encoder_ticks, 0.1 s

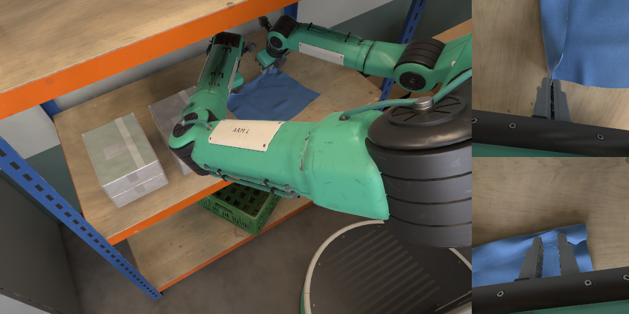R joints 44 -10 -26 43 0 -65 19, 784 -16 641, 42 0 -91, 15 -99 7, 20. L joints 55 21 -67 63 48 -71 -48, 741 163 661, 25 -1 -97, -97 -3 -25, 1. Torso joints 576. Camera 5 480 1412, 54 -23 -81, -49 -87 -7
2553,1933,1748,2541,2044,1311,2264,20,2675,2284,1282,2764,2598,1240,1498,1,576

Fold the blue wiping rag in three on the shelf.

2541,1937,1747,2572,2040,1290,2270,30,2674,2283,1282,2764,2598,1241,1498,0,576
